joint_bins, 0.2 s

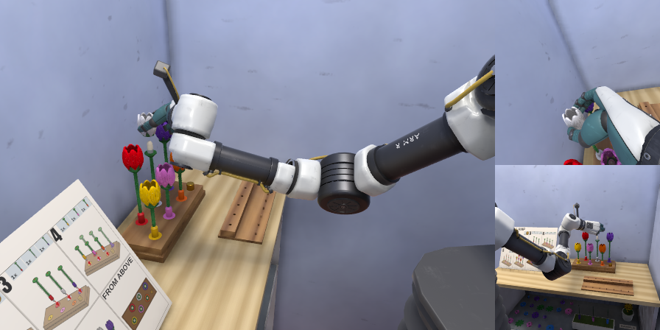R joints 24 34 82 -27 -73 132, 540 -611 261, 77 -38 -51, -43 -90 2, 33, tips 15 23 124, 24 71 125, 7 70 125, -10 42 58, -22 41 53. Torso joints 418. Base. Camera 410 216 597, -11 -87 -48, -99 11 3

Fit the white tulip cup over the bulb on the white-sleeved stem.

128 127 126 127 127 132 47 128 128 128 128 128 128 128 128 128 128 128 128 128 128 128 128 128 128 128
